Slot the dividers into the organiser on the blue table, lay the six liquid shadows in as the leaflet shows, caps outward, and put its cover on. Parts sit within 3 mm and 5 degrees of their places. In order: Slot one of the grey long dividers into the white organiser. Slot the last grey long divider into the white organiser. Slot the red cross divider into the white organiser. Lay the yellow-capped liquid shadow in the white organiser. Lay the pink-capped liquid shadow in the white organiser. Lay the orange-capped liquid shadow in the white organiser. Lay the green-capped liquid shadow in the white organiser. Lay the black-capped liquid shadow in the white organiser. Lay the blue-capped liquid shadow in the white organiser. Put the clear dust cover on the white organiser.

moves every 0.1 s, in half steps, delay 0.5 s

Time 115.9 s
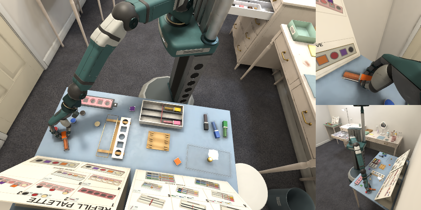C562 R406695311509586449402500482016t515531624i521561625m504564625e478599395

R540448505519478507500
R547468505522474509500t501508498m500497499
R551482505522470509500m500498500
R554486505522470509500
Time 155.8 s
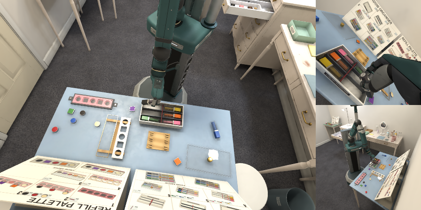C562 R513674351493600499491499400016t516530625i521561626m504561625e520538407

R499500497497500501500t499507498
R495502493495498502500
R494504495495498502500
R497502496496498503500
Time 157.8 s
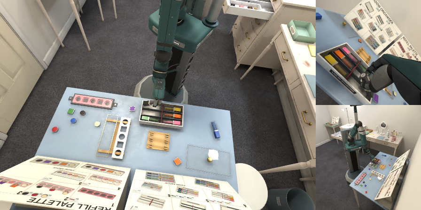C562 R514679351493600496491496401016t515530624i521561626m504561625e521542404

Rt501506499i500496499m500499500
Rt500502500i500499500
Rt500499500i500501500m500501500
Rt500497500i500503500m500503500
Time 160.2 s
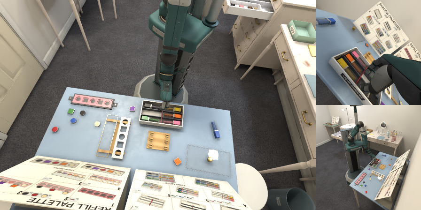C562 R523682351492600496501496400032t515524624i521570626m504571625e526544401

R606494520497462505500
R606494524497464505500
R607494527496464504500
R607494531496464504500
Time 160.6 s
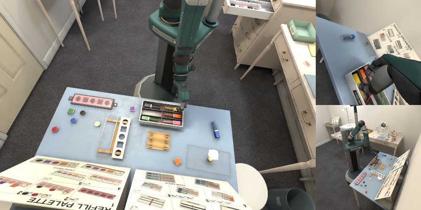C562 R544680350487599491530495405033t515523624i521571626m504571625e536544402

R606496538496462504500
R605496541496462504500
R602498547494462504500
R600500550492464503500
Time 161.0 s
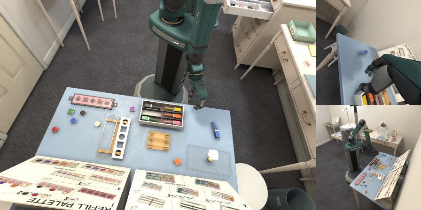C562 R565679353485598486554496416033t515523624i521571626m504571625e547543405

R598500554492464503500
R597500556494464504500
R596500559493462505500
R592502562491462504500
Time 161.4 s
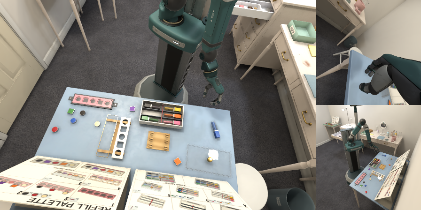C562 R585678359485596478574496433033t515523624i521571626m504571625e557543409

R589502563491464504500
R587500564494466504500
R580500560494468504500
R569502555494472504500
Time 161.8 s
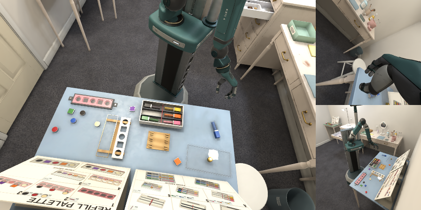C562 R604678368489595470589496454033t515523624i521571626m504571625e566544414

R556502544496478503500
R541500534496484503500
R523498521497490501500
hold
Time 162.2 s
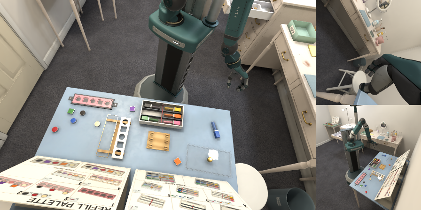C562 R622678379494592462598498478033t515523624i521571626m504571625e574546420

R503500504
hold
hold
hold
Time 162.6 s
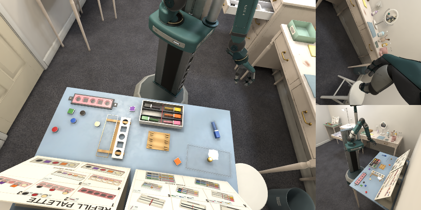C562 R634678387498591458600500494033t515523624i521571626m504571625e579547425

B503500500
B511500500
B522500501
B535500501
B546500502
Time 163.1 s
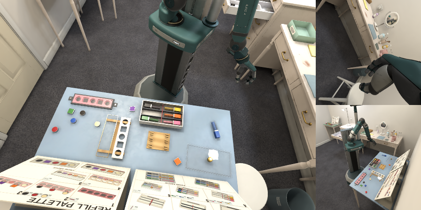C562 R635678389499590457600500496033t515523624i521571626m504571625e580547426

B556500502
B562500503
B567500503
B569500503
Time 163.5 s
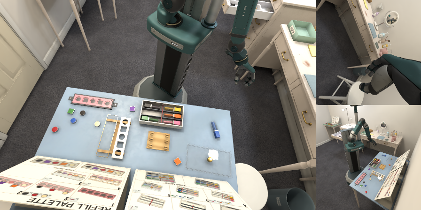C562 R633678386499590457600500496033t515523624i521571626m504571625e577547422

B569500503
B566500503
B561500502
B555500502
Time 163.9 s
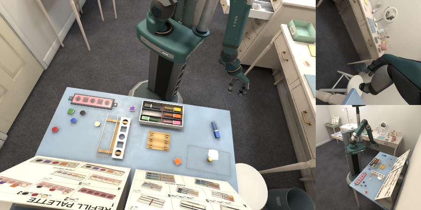C562 R618678366499590457600500497033t515523624i521571626m504571625e564547405

B546500502
B534500501
B521500501
B509500500
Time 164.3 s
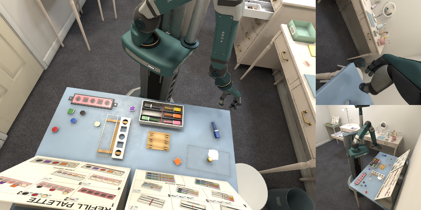C562 R602678345499590457600500498033t515523624i521571626m504571625e548547384

hold
hold
hold
hold
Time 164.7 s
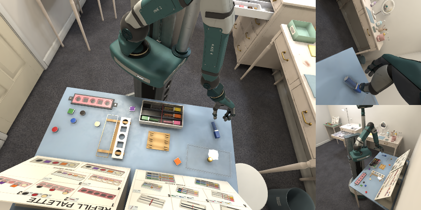C562 R593678332500591457600500498033t515523624i521571626m504571625e537547368

R502500505502500501500
R506498510
R505498507503500499500
hold
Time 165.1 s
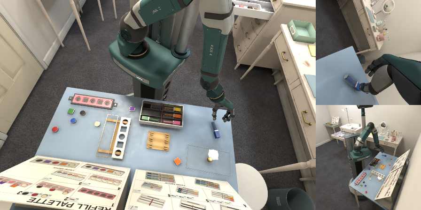C562 R592678331499590457600500498033t515523624i521571626m504571625e535547367

hold
hold
hold
R498524499500500500500t500499500i500501500m500501500
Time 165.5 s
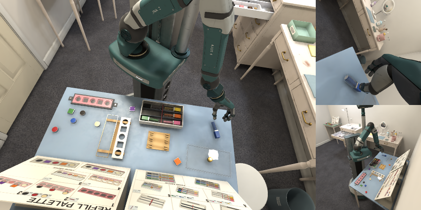C562 R592678332499591458600500498033t515523624i521571626m504571625e535547367

R497550496
R496568496
R497568496
R498558499500500500500
R500542500
R499522502
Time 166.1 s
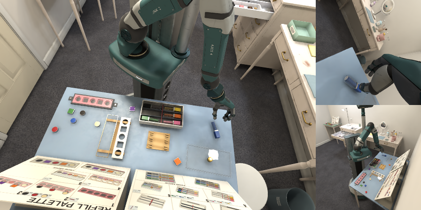C562 R592680332499591459600500498033t515523624i521571626m504571625e536548367

R499508502
hold
hold
Rt500505500i501495500m500495500
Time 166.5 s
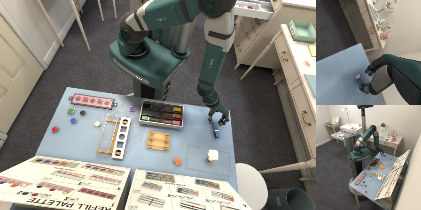C562 R592692331499591458600500498034t515522624i521572626m504572625e544558362

Ri501495500
R498502499t500505500i501494500m500495500
Rt500504500i500493500m500495500
Rt500504500i500493500m500495500
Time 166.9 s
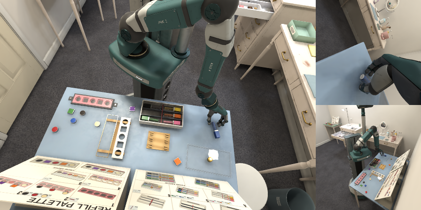C562 R592696331499591458600500497034t515522624i520571626m504572625e546561361

Rt500504500i500492499m500495500
Rt500499500i500492499m501500500
Ri500493500
Rt500503499i500498499m500498499
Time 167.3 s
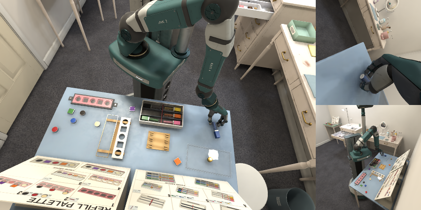C562 R592695331499591458600499497026t515527624i521568626m504567625e546561361

Rt501509498i500497498m500496499
Rt501513497i500494497m500495499
Ri500493498
hold
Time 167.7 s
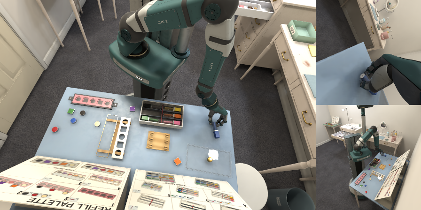C562 R592695331499591458600499498019t515528625i521561626m504564626e546561361

hold
R498480499m500496498
R496456498
R490434493500504500500
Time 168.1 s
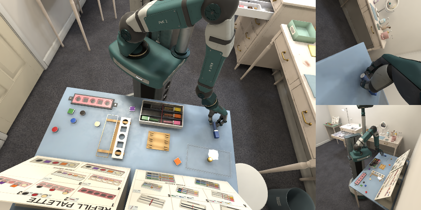C562 R592696331499591458600500498016t515531624i521561625m504562625e546561361

R479430483503508499500t500507498i500495498m500497499
R460448464504516500500
R442474446505524498500
R431490436507530499500i500496499
R432494435507530499500
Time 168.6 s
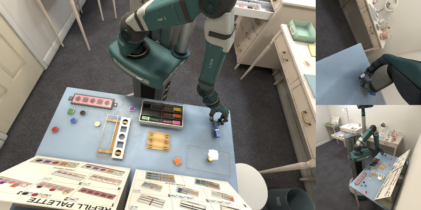C562 R592690331499591458600500497016t515531624i521561626m504562625e543557362

R436496441505526498500t501509498i500495499
R445496450504522500500t501510497i500494498m500496498
R455496460503518499500i499493498
R466496470503514499500t501509498i499494498
